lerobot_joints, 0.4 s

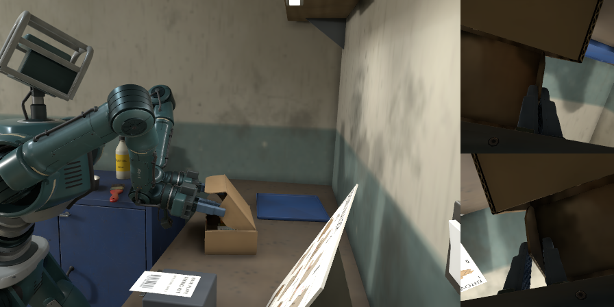R joints 122 11 -136 126 -153 89 144, 510 -91 1018, 97 -9 -22, 11 99 7, 16. L joints 121 15 -138 127 -161 88 142, 518 95 1016, 98 3 -19, -4 100 -6, 2. Torso joints 359. Base. Camera 461 -1090 1352, 7 98 -18, 100 -6 3
{"right_j1.pos": 122.0, "right_j2.pos": 11.0, "right_j3.pos": -136.3, "right_j4.pos": 126.5, "right_j5.pos": -153.3, "right_j6.pos": 89.4, "right_j7.pos": 143.7, "right_grip.pos": 15, "left_j1.pos": 120.5, "left_j2.pos": 14.7, "left_j3.pos": -137.8, "left_j4.pos": 126.9, "left_j5.pos": -160.8, "left_j6.pos": 87.6, "left_j7.pos": 141.5, "left_grip.pos": 2, "t1.pos": 359.5, "forward.pos": 0.0, "left.pos": 0.0, "turn_left.pos": 0.0}

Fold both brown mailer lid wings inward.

{"right_j1.pos": 123.7, "right_j2.pos": 11.9, "right_j3.pos": -134.0, "right_j4.pos": 133.0, "right_j5.pos": -151.1, "right_j6.pos": 94.3, "right_j7.pos": 144.4, "right_grip.pos": 14, "left_j1.pos": 120.4, "left_j2.pos": 14.8, "left_j3.pos": -137.6, "left_j4.pos": 126.6, "left_j5.pos": -160.0, "left_j6.pos": 87.1, "left_j7.pos": 141.5, "left_grip.pos": 0, "t1.pos": 359.3, "forward.pos": 0.0, "left.pos": -0.1, "turn_left.pos": 0.0}
